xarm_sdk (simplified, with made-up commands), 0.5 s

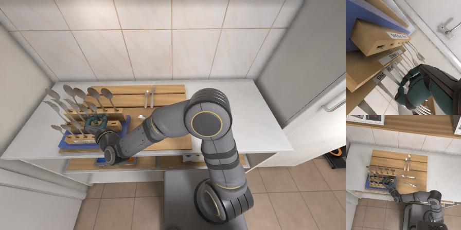R 356 449 154, 99 10 -4, -11 99 -4, 0, tips 15 30 91, 17 46 93, 6 37 55. Base. Head -2 53. Camera 13 157 595, 60 -2 -80, -3 -100 0
arm.set_servo_cartesian([355.8, 449.1, 154.0, -131.8, 86.7, -125.7])
arm.set_gripper_position(0)
arm.move_thumb(15.4, 29.7, 90.6)
arm.move_index(16.6, 45.8, 92.7)
arm.move_middle(5.8, 36.7, 55.0)
base.move(0.0, 0.0, 0.0)
head.move(-1.9, 53.1)

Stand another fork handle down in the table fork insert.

arm.set_servo_cartesian([355.7, 449.2, 142.0, -138.2, 86.5, -132.1])
arm.set_gripper_position(5)
arm.move_thumb(15.7, 33.4, 89.2)
arm.move_index(16.8, 41.3, 90.1)
arm.move_middle(5.7, 36.7, 55.0)
base.move(0.0, -0.1, 0.0)
